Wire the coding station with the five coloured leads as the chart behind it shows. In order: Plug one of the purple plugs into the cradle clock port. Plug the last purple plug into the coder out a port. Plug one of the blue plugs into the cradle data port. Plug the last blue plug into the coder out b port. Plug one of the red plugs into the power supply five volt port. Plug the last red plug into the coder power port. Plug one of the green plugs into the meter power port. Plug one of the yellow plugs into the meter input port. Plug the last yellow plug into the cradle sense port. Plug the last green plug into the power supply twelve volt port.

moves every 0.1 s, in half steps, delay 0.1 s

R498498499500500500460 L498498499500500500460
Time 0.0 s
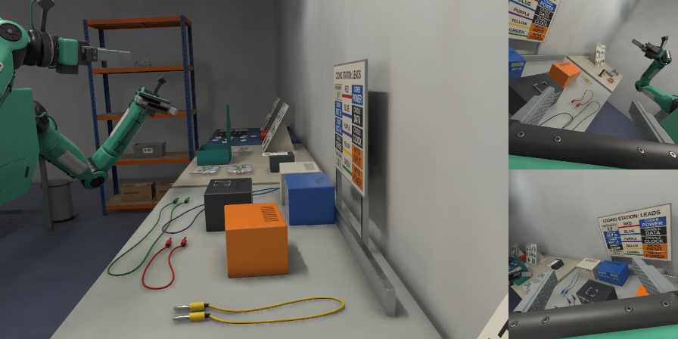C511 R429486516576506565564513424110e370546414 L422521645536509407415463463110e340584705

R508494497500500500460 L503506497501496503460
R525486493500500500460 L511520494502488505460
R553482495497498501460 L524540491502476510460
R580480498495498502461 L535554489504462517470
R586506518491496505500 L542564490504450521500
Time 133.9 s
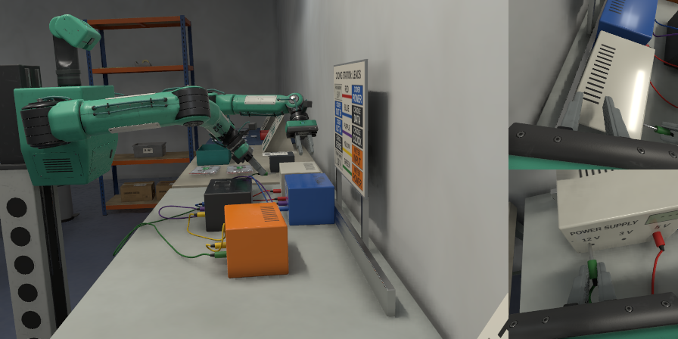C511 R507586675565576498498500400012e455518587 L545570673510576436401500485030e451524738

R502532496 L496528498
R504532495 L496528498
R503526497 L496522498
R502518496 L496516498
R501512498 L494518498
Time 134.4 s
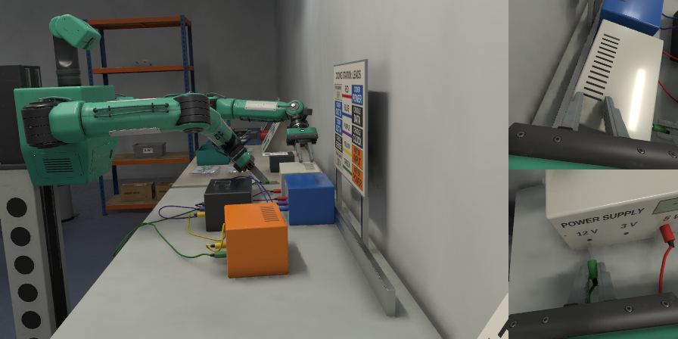C511 R508593674565576498498500400012e456523588 L545576673510577436401500485030e451528738

R506506496 L494524498
R512502498 L492530499
R516500498 L492532499
R515500500e499502506
Re499496506
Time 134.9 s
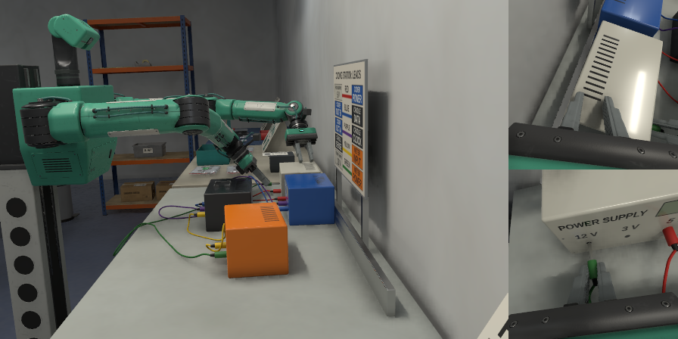C511 R511595674565576498498500400012e456525588 L545576673511575435401500484028e451529739

R503498497
hold
hold
R505498498
R514498497
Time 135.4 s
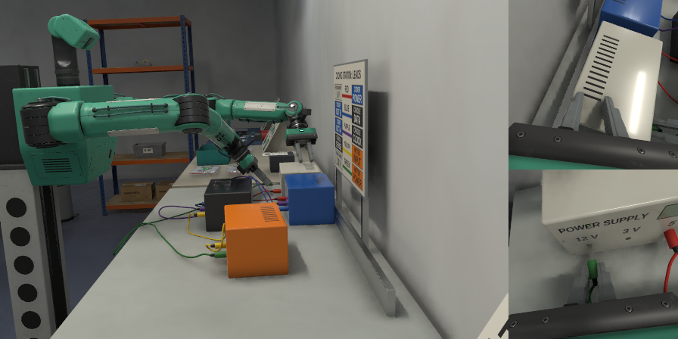C511 R512595674566576498498500400012e456524588 L545576673511575435401500484028e451529739

R520500498
R522500499
R523500497500502500500
R523500497
R523500497500500500500
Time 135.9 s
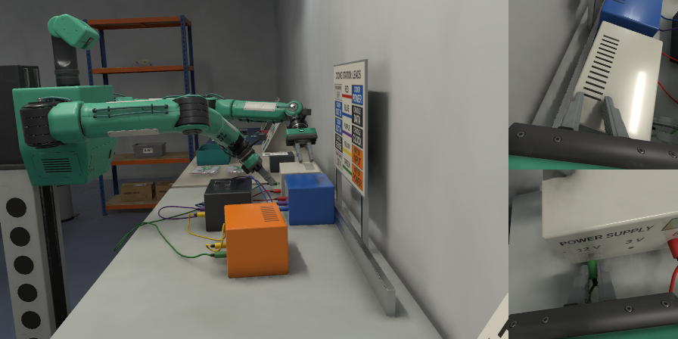C511 R516594674565576498497500400012e456525589 L545576673511575435401500484028e451529739

R526500496
R519500497
hold
R510500498
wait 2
R506500496
R502500496501500498517
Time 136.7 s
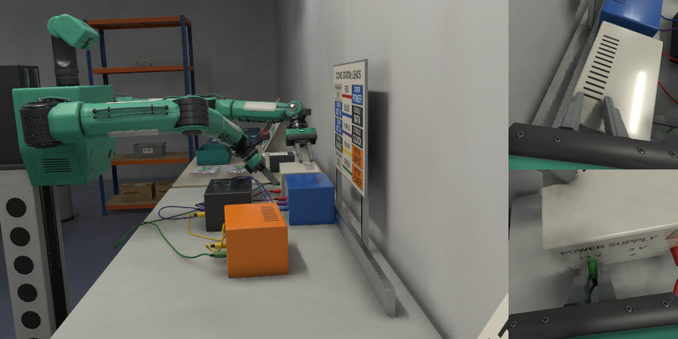C511 R518594674564576498497500400012e455525590 L545576673511575435401500484028e451529739

R500500496
hold
hold
R498496499 L493526497
R487482501 L492500499504502502500
R472458499 L488468502502502501500
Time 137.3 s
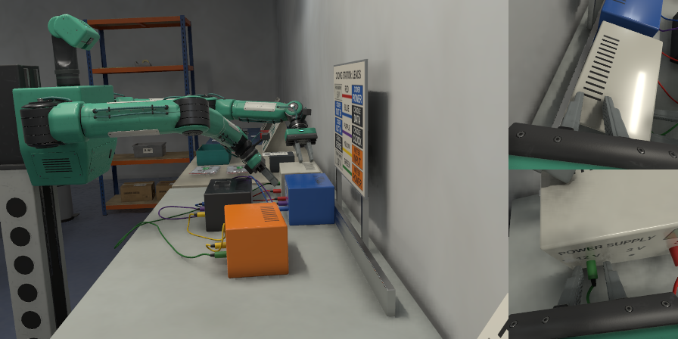C511 R518594673565576498497500400029e456525589 L545576673511575435401500484028e451529739

R453422493 L471434507501500498500
R437390485 L449410513
R431372479e492420464 L428414519e464452572
R435372474 L422424523e456458570
R447386472 L429440522e462466558
